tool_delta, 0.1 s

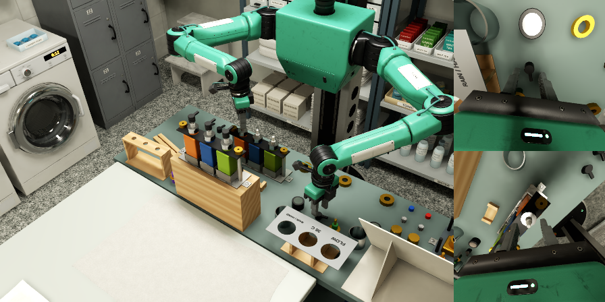R -14 985 1312, 1 100 0, -15 0 99, 43. L 223 1115 994, 0 100 0, 77 0 64, 38. Base. Camera 1162, -5 65 76, 100 7 0

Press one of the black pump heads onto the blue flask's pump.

R512534473500501496489 L500500500500500500500 B500500500
